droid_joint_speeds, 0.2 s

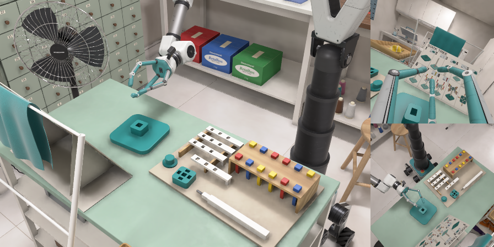R joints 42 76 -86 96 -90 -40 -100, 619 -343 197, 97 26 -3, 25 -96 -8, 33, tips 0 -23 199, 19 12 200, -20 11 200. Torso joints 517. Base. Camera 1234 598 907, -52 -60 -61, -74 67 -2

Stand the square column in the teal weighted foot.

[0.11, -0.07, 0.12, 0.38, 0.98, 0.43, -0.21, 0.74, 0.000, -0.008, 0.000, 0.006, 0.003, 0.000, -0.006, 0.003, 0.000, 0.000, 0.000, 0.000, 0.00]
